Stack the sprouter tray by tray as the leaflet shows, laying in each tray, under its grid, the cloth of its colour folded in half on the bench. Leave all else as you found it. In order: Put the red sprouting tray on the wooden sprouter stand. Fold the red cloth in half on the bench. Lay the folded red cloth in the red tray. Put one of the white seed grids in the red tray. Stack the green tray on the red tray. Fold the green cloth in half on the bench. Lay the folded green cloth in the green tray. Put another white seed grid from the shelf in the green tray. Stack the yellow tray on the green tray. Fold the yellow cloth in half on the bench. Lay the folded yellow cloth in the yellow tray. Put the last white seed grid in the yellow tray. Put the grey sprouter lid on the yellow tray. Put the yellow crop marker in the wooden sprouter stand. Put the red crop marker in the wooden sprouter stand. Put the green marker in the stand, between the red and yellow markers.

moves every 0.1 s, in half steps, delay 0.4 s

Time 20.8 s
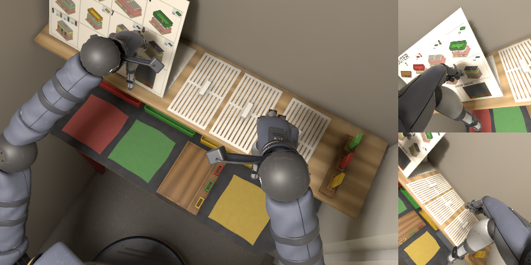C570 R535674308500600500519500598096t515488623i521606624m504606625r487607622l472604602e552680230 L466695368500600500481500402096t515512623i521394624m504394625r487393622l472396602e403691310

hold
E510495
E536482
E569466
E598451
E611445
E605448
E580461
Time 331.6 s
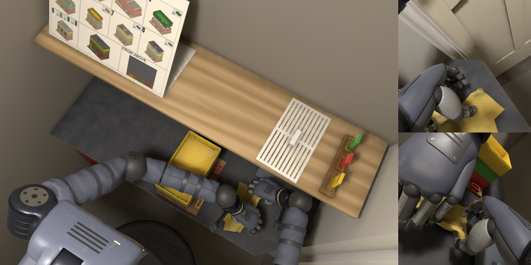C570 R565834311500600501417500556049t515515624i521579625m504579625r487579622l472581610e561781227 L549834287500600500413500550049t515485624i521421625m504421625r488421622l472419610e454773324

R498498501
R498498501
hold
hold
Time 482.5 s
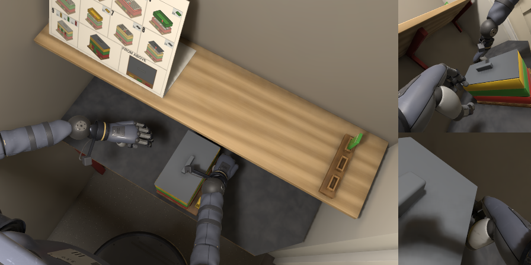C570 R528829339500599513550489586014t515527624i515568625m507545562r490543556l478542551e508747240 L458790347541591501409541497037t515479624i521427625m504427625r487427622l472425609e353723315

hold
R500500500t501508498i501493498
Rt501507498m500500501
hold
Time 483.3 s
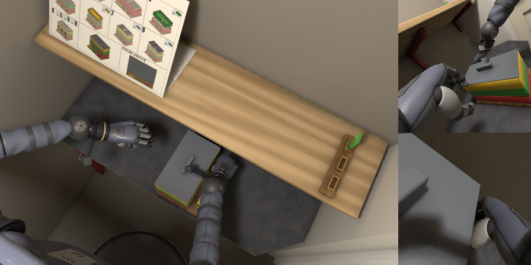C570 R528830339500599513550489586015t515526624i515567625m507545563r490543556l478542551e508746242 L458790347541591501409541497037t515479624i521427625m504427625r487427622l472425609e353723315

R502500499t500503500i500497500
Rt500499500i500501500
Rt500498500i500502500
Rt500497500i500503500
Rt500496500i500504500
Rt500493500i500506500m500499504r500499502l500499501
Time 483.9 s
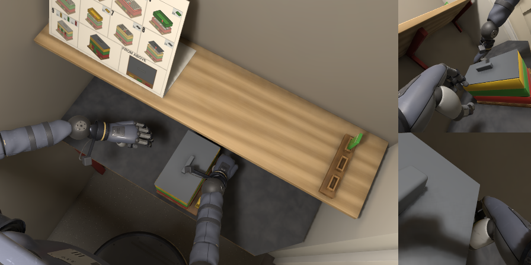C570 R528830339500599513550489586015t515526624i516568625m507545563r490543556l478542551e508746242 L458790347541591501409541497037t515479624i521427625m504427625r487427622l472425609e353723315

Ri500504500m500498507r500498506l501498505
Ri500503500m500498508r500499504l500499504
Rm499500506r500497504l501498504
Rm499500504r500498504l501498503
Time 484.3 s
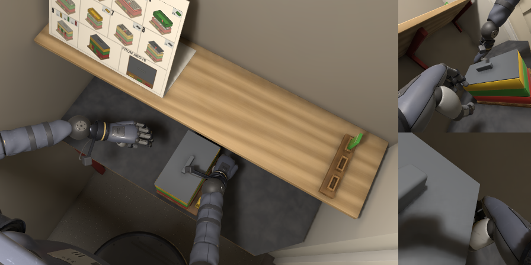C570 R528830339500599512550489586021t515523625i515572625m507545563r490543556l478542551e508746242 L458790347541591501409541497037t515479624i521427625m504427625r487427622l472425609e353723315

Rl501499503
Rm500500502
Rr500500502l500500501
Rr500501501l500500502
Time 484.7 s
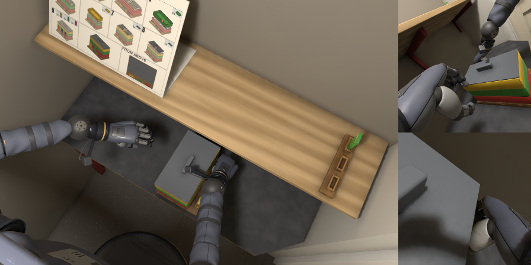C570 R528830339500599513550489586027t515518625i515575625m506543572r490540561l478539556e508746242 L458790347541591501409541497037t515479624i521427625m504427625r487427622l472425609e353723315

Rr500501501
R502488499r500501501
R505468497
R511446491
R514428485499502503500
R515424470
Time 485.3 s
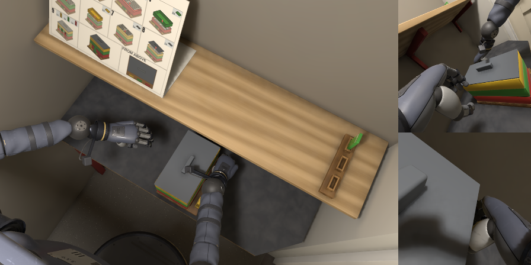C570 R528830339500599513550489586027t515518625i515576625m506543574r490540565l479539559e508746242 L458790347541591501409541497037t515479624i521427625m504427625r487427622l472425609e353723315

R517430453501502502500e538508430
R517438442501502502500e539504424
R516442435501502502500e530502425
R516442435501502502500e523500429
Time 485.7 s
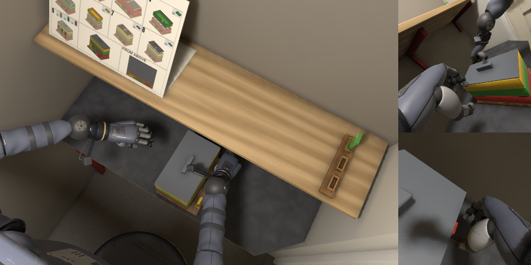C570 R530822338500599512550489586027t515517625i515576625m506543574r490540566l479539560e511749234 L458790347541591501409541497037t515479624i521427625m504427625r487427622l472425609e353723315

R516440435500504500500e524496433
R514436441498502501500
R514432448498498501500
R513430451500494500500
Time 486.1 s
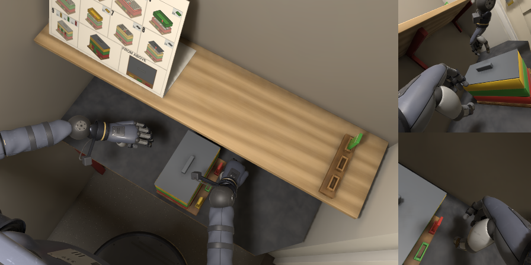C570 R533807328499599513552489585027t515517625i515576625m506543574r490540566l479539560e518750219 L458790347541591501409541497037t515479624i521427625m504427625r487427622l472425609e353723315

R513430451499494498500
R511428452499494498500
R510426453499494498500
R512424456497494499500
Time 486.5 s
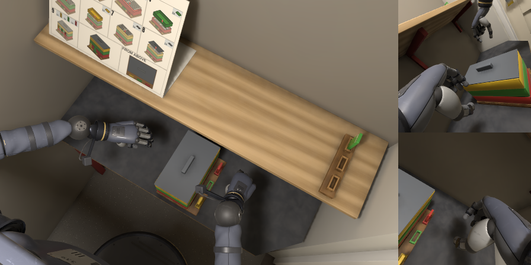C570 R537792313498599513553490584027t515517625i515576625m506543574r490540566l479539560e524748205 L458790347541591501409541497037t515479624i521427625m504427625r487427622l472425609e353723315

R512422461497494499500
R515422466499494498500
R516420472499494498500
R521418481499494498500
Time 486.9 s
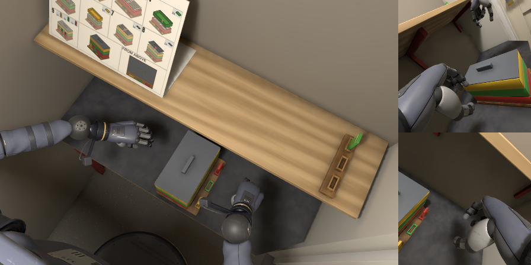C570 R539776302499599513549489587027t515517625i515576625m506543574r490540566l479539560e531743195 L458790347541591501409541497037t515479624i521427625m504427625r487427622l472425609e353723315

R523416489
R523414496502498499500e544468516
R522414499503500498500
R524416498
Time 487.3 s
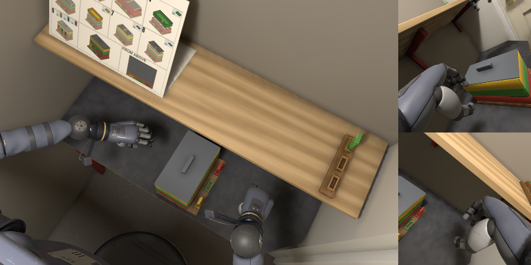C570 R542759295500599512545489589027t515517625i515576625m506543574r490540566l479539560e539737190 L458790347541591501409541497037t515479624i521427625m504427625r487427622l472425609e353723315

R524416498503500498500
R530416499
R532418500502500496500
R543426503502502496500
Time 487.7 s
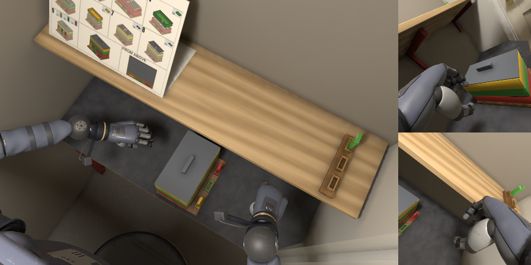C570 R547741293501599513543487589027t515517625i515576625m506543574r490540566l479539560e548730193 L458790347541591502409541497037t515479624i521427625m504427625r487427622l472425609e353723315

R555438507502504499500
R565454520501504502500
R569466536501506502500
R569476548501506502500
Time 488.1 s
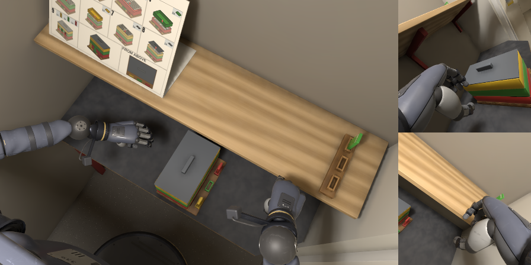C570 R553723293503599515543485589027t515517625i515576625m506543574r490540566l479539560e556724199 L458790347541591502409541497037t515479624i521427625m504427625r487427622l472425609e353723315

R569482555501506502500
R567486556501506502500
R565488557500506500500
R565490557500506500500
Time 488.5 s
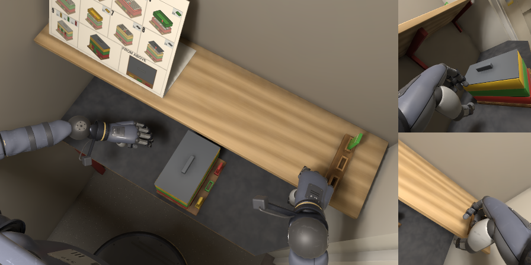C570 R566712297503599516546484587027t515517625i515576625m506543574r490540566l479539560e562718205 L458790347541591502409541497037t515479624i521427625m504427625r487427622l472425609e353723315

R568492558500506500500
R569494555500506500500
R571496554501506502500
R573504550498502501500
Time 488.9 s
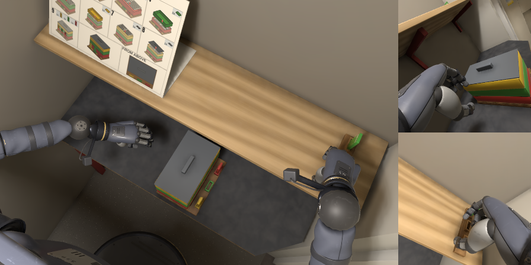C570 R581708309502599516550485586027t515517625i515576625m506543574r490540566l479539560e564714217 L458790347541591502409541497037t515479624i521427625m504427625r487427622l472425609e353723315

R574512545497496502500
R564516535497494502500
R549518525498494501500
R527514514
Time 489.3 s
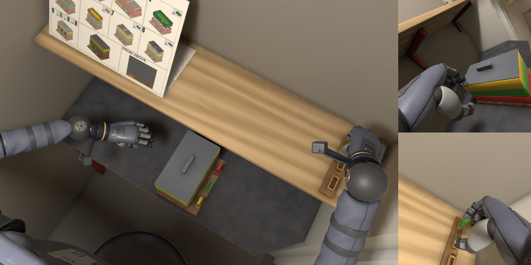C570 R596707321501599515553487583027t515517625i515576625m506543574r490540566l479539560e565708230 L458790347541591502409541497037t515479624i521427625m504427625r487427622l472425609e353723315

R509506504
hold
R499500498
Rt500502500i500499500
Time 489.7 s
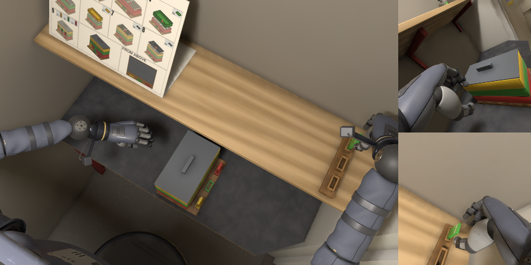C570 R609710329499599512550490586027t515517625i515576625m506544574r490540566l479539560e565701240 L458790347540591502409541497037t515479624i521427625m504427625r487427622l472425609e353723315

R500508500t500504499i500497500
R500516500t500501500i500500501
R500528500i499500500
R500536500
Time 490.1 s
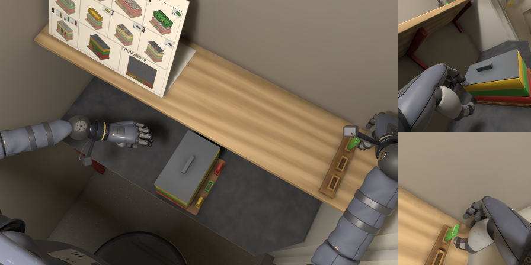C570 R610710329499599513550490586027t515517625i515576625m506543574r490540566l479539560e565701240 L458790347541591502409541497037t515479624i521427625m504427625r487427622l472425609e353723315

R500536500i500499500
R499528498
R500516500
hold
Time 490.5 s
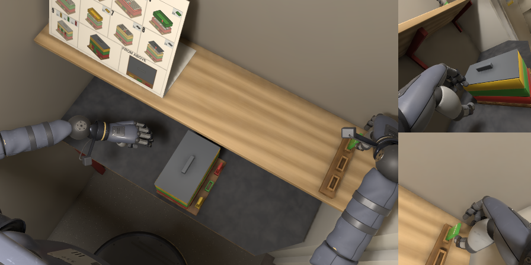C570 R611714329499599512550490586025t515519624i515575626m506543574r490540566l479539560e564703239 L458790347541591501409541497037t515479624i521427625m504427625r487427622l472425609e353723315

hold
hold
Rt500505500i500494500
hold
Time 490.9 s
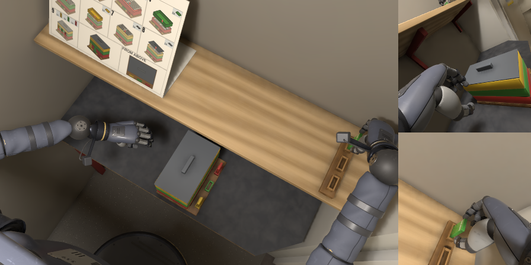C570 R611720329499599513550489586025t515519624i515575626m506543574r490540566l479539560e564705238 L458790347541591501409541497037t515479624i521427625m504427625r487427622l472425609e353723315

Rt500505500i500494500
Rt500505500i500496500
Rt500504499i500495499
Rt501512497i501487496m500500497r500500498l500501498
Rt501514497i502485496r500500497l501500497
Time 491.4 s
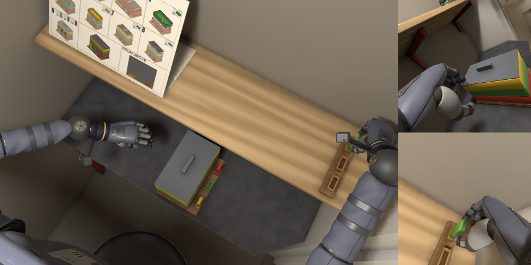C570 R611720329499599513550490586019t515523624i515570626m506543574r490540566l479539560e564705238 L458790347541591501409541497037t515479624i521427625m504427625r487427622l472425609e353723315

Rt501513497m500500497l501501497
Rt501514497m500500497r500500497l501501497
Rt501512497i501489497m500500497r500500497
Rt501510498i501491498m500500497l500500498
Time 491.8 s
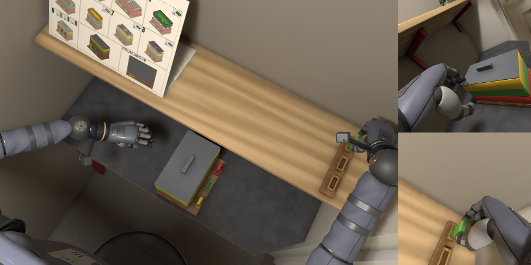C570 R611720329499599513550490586014t515526624i515566625m506544573r490540565l478539559e564705238 L458790347541591501409541497037t515479624i521427625m504427625r487427622l472425609e353723315

Rt501508498i501492498m500500497r500500497l500500498
Rt501507498i501493498m500500497l500500498
Rt501506499i500494499m500500497r500501497l500501498
Rt501506499i500495499l500501498
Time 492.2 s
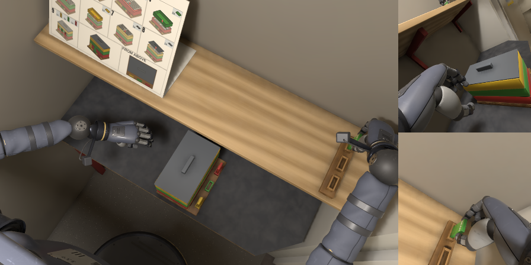C570 R611720329499599513550490586014t515526624i516566625m506544569r490540561l479540555e564705238 L458790347541591501409541497037t515479624i521427625m504427625r487427622l472425609e353723315

Rt501508498i501493498m500501498
R499494498t501507498i501493498r499501499l500501499
R500486500t500506499i500494499
R500480500t500507499i500493499r499501500
R498476501t500511497i501489497r500501499
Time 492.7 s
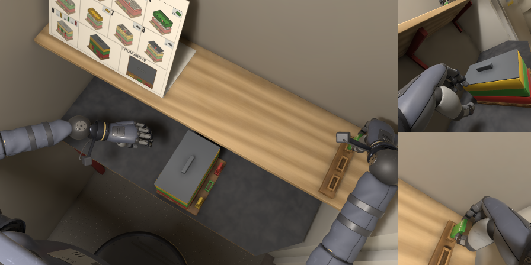C570 R611720329499599513550490586015t515525624i515566625m506544565r490541558l479541553e564705238 L458790347541591501409541497037t515479624i521427625m504427625r487427622l472425609e353723315

R500474500t501509498i502490497m500500499
R500476500t500508499i501492498r500501499
R499482498i501493499
R500486500m500500501
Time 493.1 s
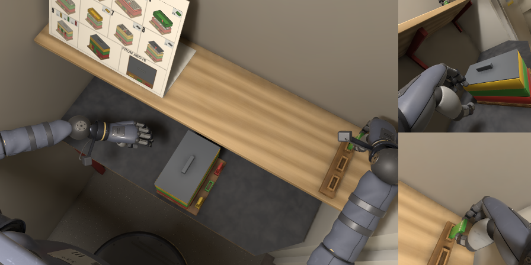C570 R611718329499599513550490586015t515525624i515566625m506545564r490542557l478542552e564704239 L458790347541591501409541497037t515479624i521427625m504427625r487427622l472425609e353723315

Rt501507499i501493499
R500498500t501505499i501494499m500500502r500500501l501499501
Rt501504499i501495499m500500502r500499502l501499502
Rt500503499i501496499m500499503r500499503l501499503
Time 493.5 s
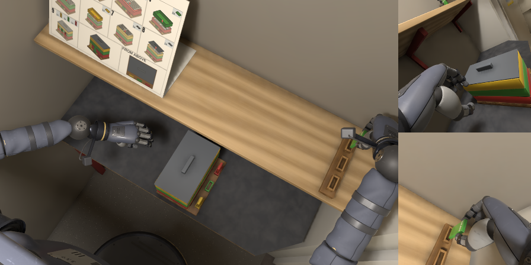C570 R610713329499599512550490586015t515525624i515566625m506545563r490543556l478542552e564702240 L458790347541591501409541497037t515479624i521427625m504427625r487427622l472425609e353723315

R495498499t500502499i500497499m500499504r500499504l500499503
R477496497501500497500m500499504l500499503
R457494493m500500504r500499503
R435490487502498496500t500505499i500496499
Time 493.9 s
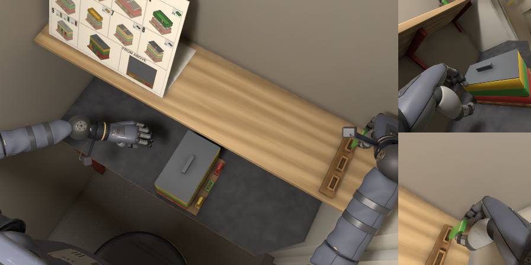C570 R611712329499599513550490586015t515525625i515567626m506544565r490542557l479541552e565702240 L458790347541591501409541497037t515479624i521427625m504427625r487427622l472425609e353723315

R421490479502498496500t500508499i501493499m500501500r500499500
R416496468502498496500t500509498i501491498m500500498r500501498l500501498
R422500457m500500497r500500497l501501498
R429504449500496500500t500506499i501493498m500500497l501501498
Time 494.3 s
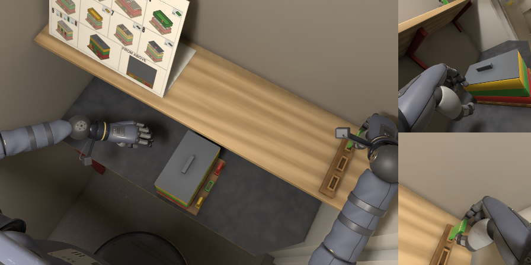C570 R606711329500599513550489586015t515525624i515567625m506543569r490541561l478540556e564704238 L458790347540591501409541497037t515479624i521427625m504427625r487427622l472425609e353723315

R435504443500496500500t500504500i501495499r500501498
R436506438500496500500i501496499m500501500r500501500
R437506435m500500501l500499501
R439508434500498500500t500504499i500497499m500500502r500500502
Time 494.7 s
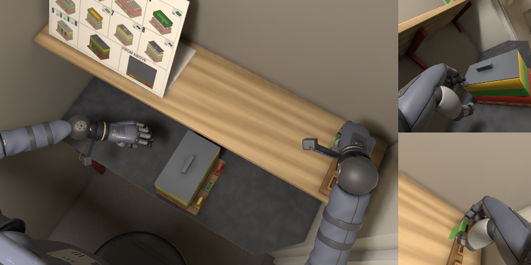C570 R589710323503599515549485586014t514526624i515566626m507543568r490541560l478541555e563711229 L458790347541591501409541497037t515479624i521427625m504427625r487427622l472425609e353723315

R440510436500496500500t501503499i500498499m500500503r500499502l500499502
R440510436500496500500i500498500r500499502
R438514441499496498500i500497500m500500503r500499502l500500502
R434524455t501507499i501493499m500500501l500500501
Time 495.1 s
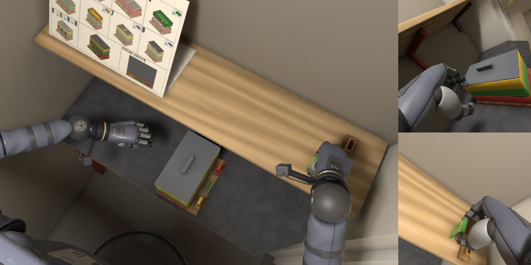C570 R575711310504599516546484587015t514525625i515566625m507544567r490542560l479541554e563716217 L458790347541591501409541497037t515479624i521427625m504427625r487427622l472425609e353723315

R435538471498496501500t500508499i501491498m500500498r500501498l500501498
R446558487498496504500t500506499i501493498r500500497
R461576500496498505500t500504499i501495499m500500497r500501498
R471584503495500503500i500496499m500500499
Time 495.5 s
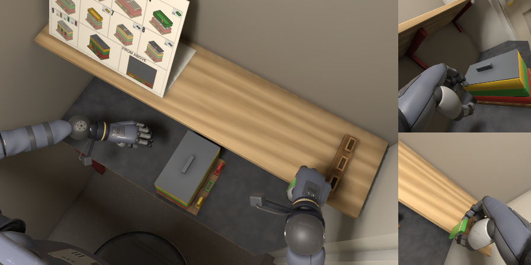C570 R562714296505598517544483588015t515525624i515567626m507544570r490541562l478540556e561719204 L458790347541591501409541497037t515479624i521427625m504427625r487427622l472425609e353723315

R476586502497500502500t500503499i500497499m500500501r500500501l501499501
R478586501497500502500r500500502
R479584500497500502500m500500503l501499502
R480584502498500504500t500507499i501494499m500500501l500500501
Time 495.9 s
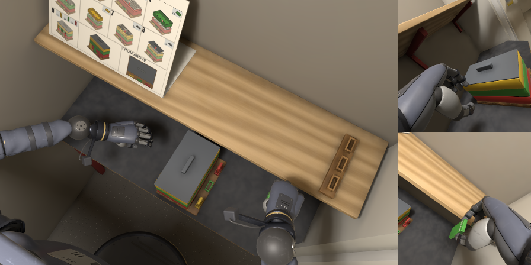C570 R550725293503599515543485589015t515525625i515566625m507544568r490541560l478541554e555725197 L458790347541591501409541497037t515479624i521427625m504427625r487427622l472425609e353723315

R483586503t501511498i502491498m500500499r499500498l500501499
R485588506498502501500t501512498i502489498m500500497l500500498
R487586510500504500500t501510498i501490498r500500497l500501498
R490586515501504502500t501508498i501491498m500500497r500501497l500501498
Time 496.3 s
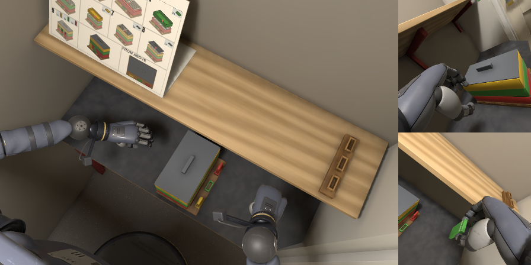C570 R545744293501599512543488590015t515525624i515566625m507544569r490541562l479540556e548731192 L458790347541591501409541497037t515479624i521427625m504427625r487427622l472425609e353723315

R492586518501504502500t500506499i500493499m500500497l500501498
R493584520500504500500t500504499i500495499m500501498
R492584523500504500500i500496499m499500501r500500501l501500501
R493584525502504499500t501503499m499500503r500499502l501499502
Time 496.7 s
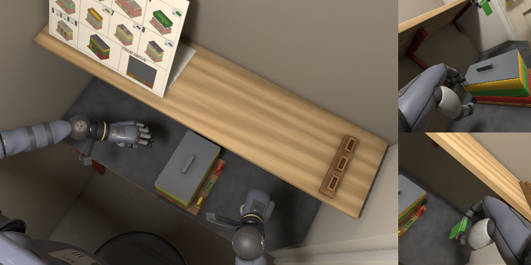C570 R542763294500599511544490589014t515526624i516566626m507544567r490541560l478540554e540736189 L458790347541591502409541497037t515479624i521427625m504427625r487427622l472425609e353723315

R494582526503504501500i501497499m500500504r500499503l501499503
R492582526501504502500t500502500m500500504r500499503
R490582527500504500500t500504500r500500503l500499502
R488582528t500507499i500493499r500500501l500500501
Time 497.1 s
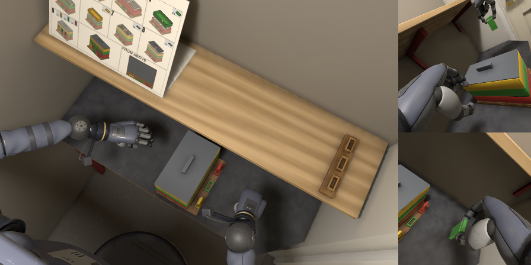C570 R540781299499599511547490588015t514525624i515566626m507544565r490542558l478541553e532742191 L458790347541591502409541497037t515479624i521427625m504427625r487427622l472425609e353723315

R488580530t501509498m500500498r500501499l500500499
R489580532t500506499i500494499r500501497
R488574530t500504499i501495499e475512545
R489558525i501495499r500500499e481508539
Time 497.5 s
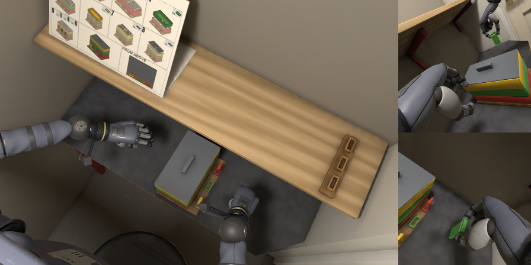C570 R539799304499599512549490586016t515524625i515567625m506544569r490541562l479540556e524747197 L458790347541591502409541497037t515479624i521427625m504427625r487427622l472425609e353723315

R491540517t500503499i501496499m500500501r500499501l500500501e484506528
R498520508t500503499i500497499m500500502r500499502e490502515
Rm500500503r500499503l501500502e498500504
R502498499
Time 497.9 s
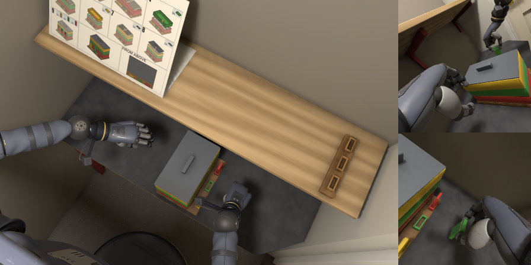C570 R536815310499599512550490586015t515526624i515567626m506544568r490542560l478540555e518750207 L458790347541591502409541497037t515479624i521427625m504427625r487427622l472425609e353723315

Rt501505499i501495499
Rt501508499i501492499m500500499r500501499l500500499
Rt501509499i501491498m500500497r500500497l500500498
R495500503500502500500t501508499i501492498
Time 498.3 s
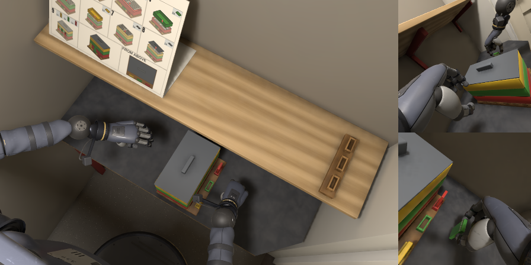C570 R535822314499599512550490586015t514525624i515567626m507544569r490541561l478540556e515751211 L458790347541591502409541497037t515479624i521427625m504427625r487427622l472425609e353723315

R486500508t500506499i501494498m500500497r500500497l500501498
R475500512t500505499i501496499r499501499
R466502517t500504499m500501500
R461504520t500503499i500497499m500500502r500500501l500500501
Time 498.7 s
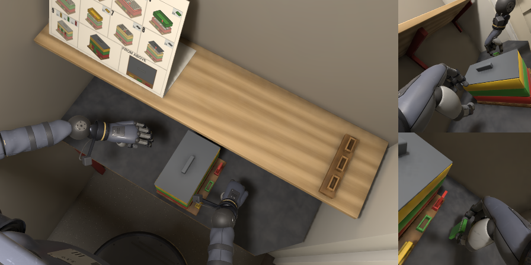C570 R535822313500599512550490586014t515526624i515566626m507544569r490541562l479540556e515751210 L458790347541591501409541497037t515479624i521427625m504427625r487427622l472425609e353723315

R460502523i500497500m500500503r500500502l501499502
R460506523503500501500m500500503r500500503
R464510521t501507499i501494499r500500502
R469512518t501505499m500500499r500500499
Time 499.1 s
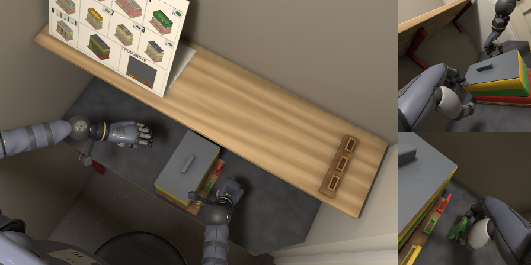C570 R530822316500599512550490586015t514525625i515567625m507544566r490541559l478541554e511752213 L458790347541591501409541497037t515479624i521427625m504427625r487427622l472425609e353723315

R478510513t501504500i501495499l500500499
R486506508t500503500i500496499m500500499r500500499
Ri500497499m500500501r500500501l500500501
R500500500t500503499
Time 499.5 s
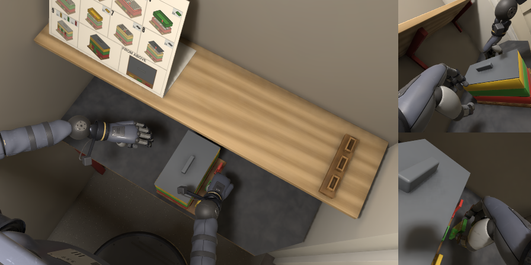C570 R522824321499599513550489586015t514525624i515567626m507544570r490541562l479540556e505753217 L458790347541591501409541497037t515479624i521427625m504427625r487427622l472425609e353723315

Ri500498499m500500502r500500502
Ri500498500m499500502
Ri500497500l500500501
Rt501508499i501492499
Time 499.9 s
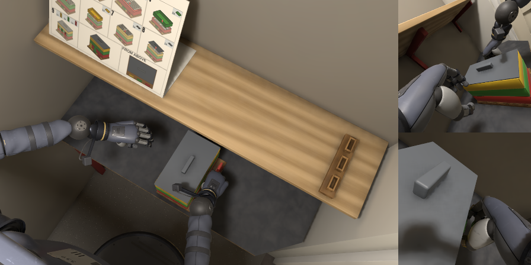C570 R518825323499599513550489586015t515525625i515566626m507544569r490541561l479540555e502753220 L458790347541591501409541497037t515479624i521427625m504427625r487427622l472425609e353723315

R497504499498500501500i501491498m500500497r500501497l500500498
R497508499t500506499i501493498r500500497
R498508501t500504499i501495499
R500508500499500498500t500504499i500496499r500500499
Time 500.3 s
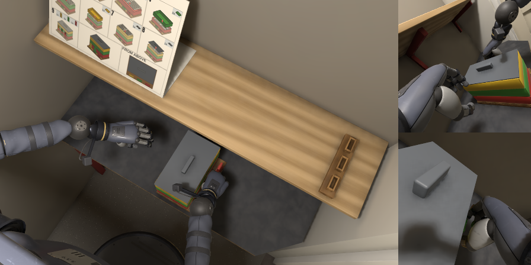C570 R519825323499599513550489586015t515525624i515567626m506543571r490541563l478540557e502753219 L458790347541591501409541497037t515479624i521427625m504427625r487427622l472425609e353723315

R500508500t500503499i500497499m500500501r500500501
R500508500i500497499l501500501
R502508499i500498500m500500502r500500502l501500502
R501508497t500505499i500496499m500500502r500500502
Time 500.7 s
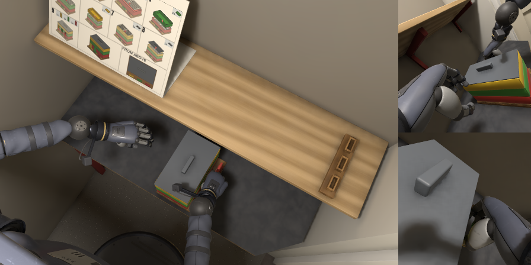C570 R518826323499599512550490586015t515525625i515566626m506544568r490541560l478540555e502753220 L458790347541591501409541497037t515479624i521427625m504427625r487427622l472425609e353723315

R500508500t501508499i501492499m500501500r499500500l500501500
R500508500t501507499i501492498m500501498r500500498l500501498
R500508500t500506499i501493498
R500508500t500504499i501495499
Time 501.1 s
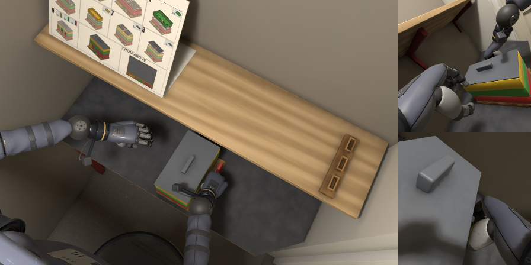C570 R518828323500599512550490586015t515525624i515567626m506543569r490541561l479540556e501753221 L458790347541591501409541497037t515479624i521427625m504427625r487427622l472425609e353723315

Ri500496499
Rm500499501r500500501l500499501
hold
Ri501494499
